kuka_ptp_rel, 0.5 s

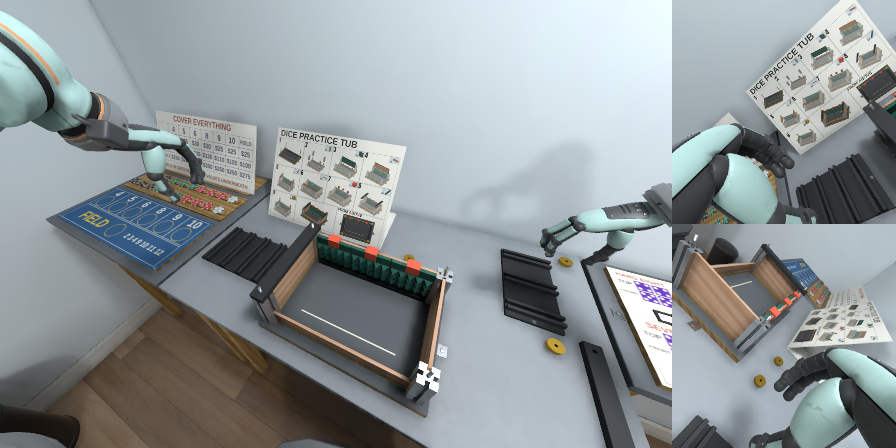R joints 60 82 -35 90 147 -94 -24, 505 -332 194, 0 0 -100, 27 96 0, 44, tips 13 11 105, 20 67 106, 6 67 105. L joints 53 103 -9 122 125 -100 75, 430 331 322, 0 0 -100, -100 0 0, 40, tips 13 -13 105, 20 -65 106, 6 -66 106. Torso joints 208. Base. Camera 169 18 517, 72 17 -67, 20 -98 -3

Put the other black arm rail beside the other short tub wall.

R: PTP_REL {A1 -0.41, A2 0.79, A3 0.34, A4 0.86, A5 0.37, A6 0.25, A7 0.08}
R: GRIP(43.7)
L: PTP_REL {A1 -0.62, A2 1.15, A3 0.86, A4 0.66, A5 0.51, A6 0.74, A7 0.05}
L: GRIP(40.6)
SET_base({forward -64.5, left -27.6, turn_left -0.07})
